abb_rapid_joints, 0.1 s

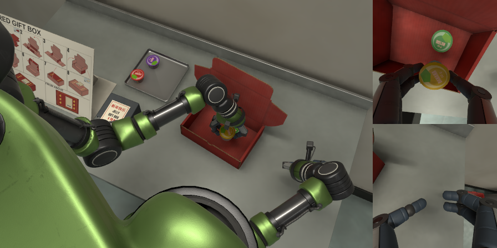R joints 20 6 92 36 -98 35, 575 -303 122, 57 0 -82, 41 -87 29, 28, tips 0 -23 129, 12 22 130, -12 22 130. L joints -24 12 85 31 -72 127, 520 -34 107, -1 1 -100, 27 -96 -1, 41, tips 0 29 145, 12 -29 147, -12 -29 147. Torso joints 763. Base. Camera 59 -251 1147, 34 30 -89, 62 -79 -2
T_ROB_R: MoveAbsJ [19.9,5.6,92.5,36.1,-97.9,34.5], vmax, fine, tool0;
T_ROB_R: g_MoveTo 27.9;
T_ROB_R: Set_thumb [0.0,-23.3,129.2];
T_ROB_R: Set_index [11.5,21.6,130.1];
T_ROB_R: Set_middle [-11.5,21.8,130.2];
T_ROB_L: MoveAbsJ [-24.0,12.0,85.2,31.3,-72.4,126.5], vmax, fine, tool0;
T_ROB_L: g_MoveTo 41.4;
T_ROB_L: Set_thumb [0.0,29.5,144.9];
T_ROB_L: Set_index [11.5,-29.4,146.7];
T_ROB_L: Set_middle [-11.5,-28.6,146.5];
Set_torso [763.1];
Set_base [0.0,0.0,0.0];

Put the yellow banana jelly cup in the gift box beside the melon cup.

T_ROB_R: g_MoveTo 27.7;
T_ROB_R: Set_thumb [0.0,-23.5,128.5];
T_ROB_R: Set_index [11.5,21.9,130.2];
T_ROB_R: Set_middle [-11.5,22.0,130.3];
T_ROB_L: MoveAbsJ [-24.3,13.0,74.0,33.9,-63.5,120.5], vmax, fine, tool0;
T_ROB_L: g_MoveTo 26.4;
T_ROB_L: Set_thumb [0.0,21.5,143.3];
T_ROB_L: Set_index [11.5,-22.0,145.4];
T_ROB_L: Set_middle [-11.5,-22.2,145.4];
Set_base [-0.1,0.0,0.0];
